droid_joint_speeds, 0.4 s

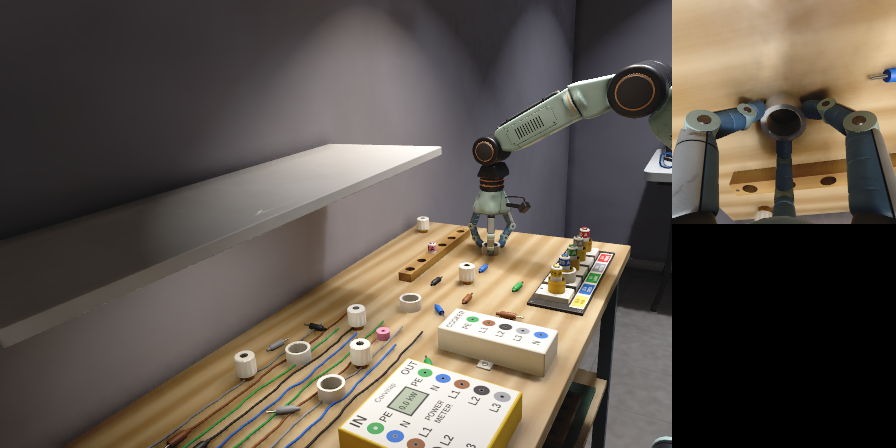R joints 9 31 77 2 60 -59, 557 -90 25, 1 0 -100, 65 76 1, 40, tips 0 -28 146, 24 14 146, -24 14 146. Torso joints 164. Base. Camera 114 1143 514, 58 -76 -30, -81 -58 -9

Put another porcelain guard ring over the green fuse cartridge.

[-0.04, -0.34, 0.30, -0.03, 0.11, -0.03, 0.82, 0.000, 0.000, 0.000, 0.000, 0.000, 0.000, 0.000, 0.000, 0.000, 0.000, 0.000, 0.000, 0.000]
